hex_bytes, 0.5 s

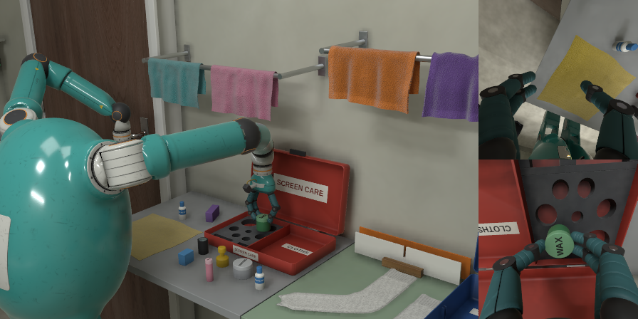R 50 773 1802, -1 100 0, -75 0 67, 37, tips 0 -27 145, 12 27 146, -12 27 146. L -407 692 1964, 1 100 1, 96 0 -26, 70, tips 0 44 146, 12 -43 147, -12 -43 147. Base. Camera 846, -1 31 95, 100 4 0

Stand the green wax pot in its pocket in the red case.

744806815800800800D3780080080080080080080080080080080080080080080072C800800800800800800800800800800800800
